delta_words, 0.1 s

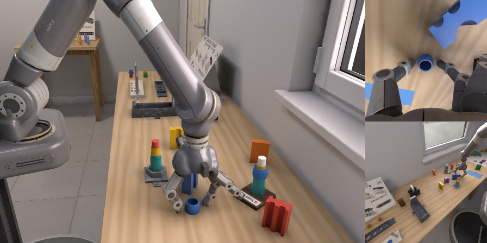R 39 531 656, 0 100 0, 93 0 37, 53, tips 0 -39 175, 30 125 157, 0 37 178, -30 125 157. Base. Camera 557, 1 41 91, 100 -2 0

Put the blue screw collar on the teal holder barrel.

R right 0 close 8t500504500i500500500m500495500r500500500 B500500500
